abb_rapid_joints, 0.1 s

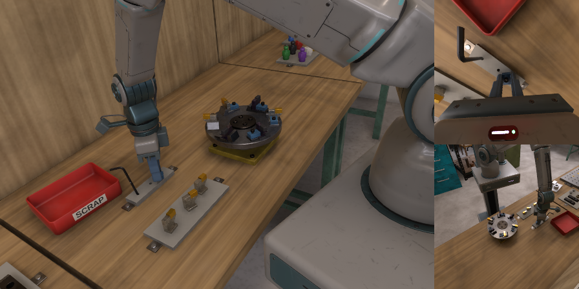R joints -32 55 -21 97 30 35 116, 567 157 27, -2 -1 -100, 85 -53 -1, 17. Torso joints 580. Base. Camera -51 444 525, 66 -51 -55, -66 -75 -10
MoveAbsJ [-32.4,54.5,-21.0,97.1,30.1,35.1,116.2], vmax, fine, tool0;
g_MoveTo 16.8;
Set_torso [579.5];
Set_base [0.0,0.0,0.0];

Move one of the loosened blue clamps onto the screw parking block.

MoveAbsJ [-32.4,54.6,-21.0,97.0,30.1,35.2,116.2], vmax, fine, tool0;
g_MoveTo 31.8;
